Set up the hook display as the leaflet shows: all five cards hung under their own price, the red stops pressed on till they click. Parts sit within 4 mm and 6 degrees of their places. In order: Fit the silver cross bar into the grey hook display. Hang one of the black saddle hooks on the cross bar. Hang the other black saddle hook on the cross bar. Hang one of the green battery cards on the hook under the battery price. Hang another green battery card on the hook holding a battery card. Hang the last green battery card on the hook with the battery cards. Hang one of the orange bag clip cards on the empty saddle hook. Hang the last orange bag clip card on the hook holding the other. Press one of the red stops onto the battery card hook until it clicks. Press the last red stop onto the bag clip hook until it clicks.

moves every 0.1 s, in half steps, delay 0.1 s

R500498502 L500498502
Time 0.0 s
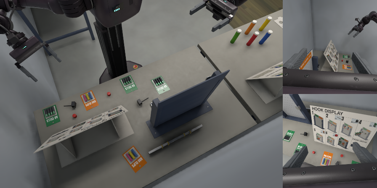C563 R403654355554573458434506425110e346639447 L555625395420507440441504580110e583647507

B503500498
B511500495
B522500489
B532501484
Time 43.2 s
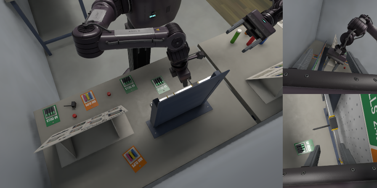C563 R541686362529596498523491403047e445613360 L584629373420520444440474576082e635648484

R397518486506534501500e408528521 L483518515529482506500
R397524486506532501500e408528530 L480516516529480506500
R398528489506532501500 L478518516529480506500
R400530489506534501500 L478518516529480506500
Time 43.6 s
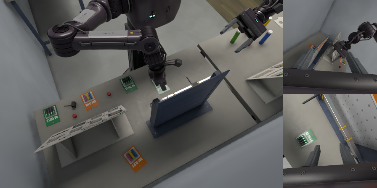C563 R522690360528596495501495400047e429617365 L581633376426529439433457560082e635648487

R398536491506534501500 L480520518529480508500
R400536491506534501500 L480520518527478508500
R402536491505534503500 L479522520527478508500
R403538494505534503500 L479522520527478508500
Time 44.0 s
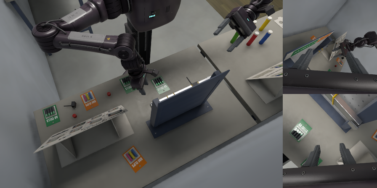C563 R499698357526596493475499403047e409626376 L576637379435539435428442538082e635647489

R403540494503534503500 L479522520527478508500
R403540496503534503500 L477522520527478508500
R402540498503534503500 L477526522527478508500
R402538498503534503500 L477528522527476508500
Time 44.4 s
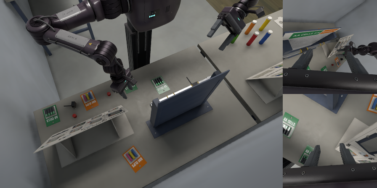C563 R478707355522597490450502413047e396634393 L572642383444549434427433512082e635646489

R402538500503534503500e469528579 L477530520527476508500
R402538502503534503500 L477532520527476508500
R403538504502534502500e483508572 L475534519527478510500
R401538504502534502500e486496567 L475536519527478510500e501492474
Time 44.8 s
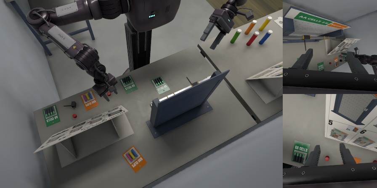C563 R456716355518598488429504429047e389639411 L566649387452560436432429484082e635646483

R401536505502534502500e491498561 L477540520527476508500e503480476
R401534506501534504500e494502556 L475542519527476508500e503474474
R400534507501534504500e497502551 L473546519527476510500e503474476
R402534510502534502500e499502545 L474548517527476510500e500478471
